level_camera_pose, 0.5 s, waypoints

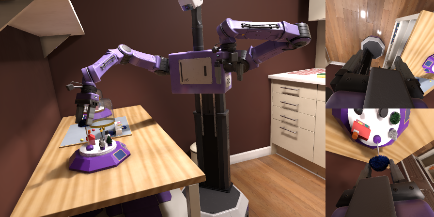R -370 264 955, -20 91 -37, 87 0 -49, 54. L 280 156 1021, 0 100 0, -96 0 -28, 94. Base. Camera 459, -3 24 97, 99 10 0
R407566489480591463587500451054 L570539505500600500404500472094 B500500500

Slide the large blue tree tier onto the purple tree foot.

R407574489480591463587500451044
